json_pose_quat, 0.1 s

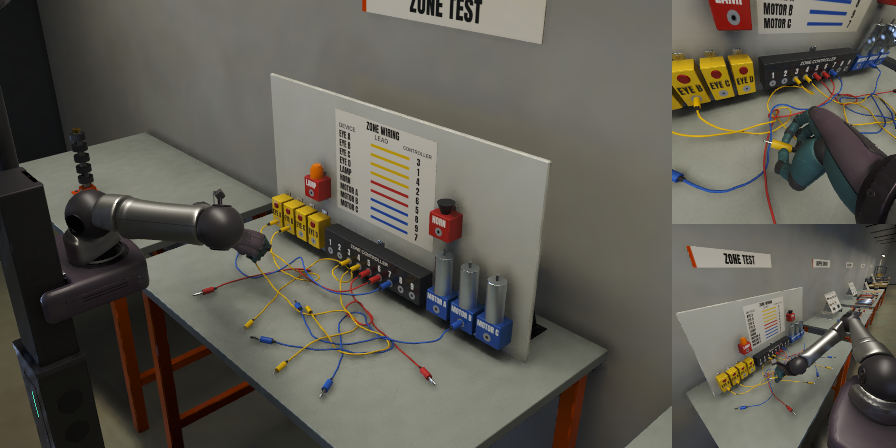R 500 4 95, 33 36 -87, 72 -69 -1, 0, tips 17 35 106, 19 56 108, 7 45 62, -10 43 55, -22 42 50. Base. Camera -443 -1529 1077, 56 70 -45, 77 -64 -2
{"arm": {"position": [0.500, 0.004, 0.095], "rotation": [0.102, -0.890, -0.379, -0.230], "gripper": 0.000, "thumb": [0.017, 0.035, 0.106], "index": [0.019, 0.056, 0.108], "middle": [0.007, 0.045, 0.062], "ring": [-0.010, 0.043, 0.055], "little": [-0.022, 0.042, 0.050]}, "base": [0.000, 0.000, 0.000]}

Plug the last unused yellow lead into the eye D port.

{"arm": {"position": [0.567, 0.006, 0.088], "rotation": [0.056, -0.944, -0.216, -0.242], "thumb": [0.021, 0.056, 0.091], "index": [0.023, 0.035, 0.093], "ring": [-0.010, 0.044, 0.055]}}
